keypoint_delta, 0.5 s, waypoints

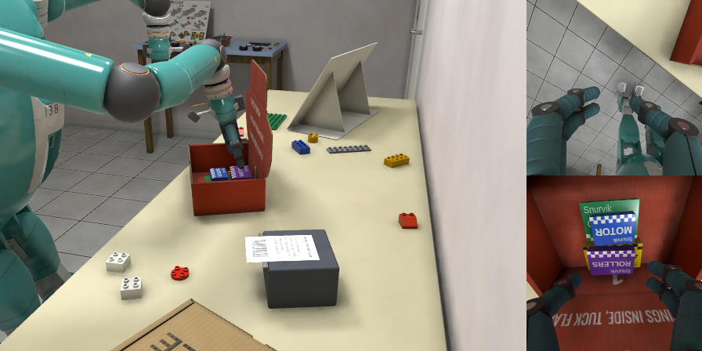R -57 406 1052, 24 97 5, -17 -1 98, 81, tips 0 -50 145, 12 49 146, -12 49 147. L -269 322 1285, 0 100 -1, 29 -1 -96, 36, tips 0 28 146, 12 -26 147, -12 -26 147. Base. Camera 498, 0 40 92, 100 -1 0

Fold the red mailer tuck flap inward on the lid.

R471458495499500500499500500t500500500i500501500m500500500 L500500500501501495499501504t500500500i500500500m500500500 B500500500
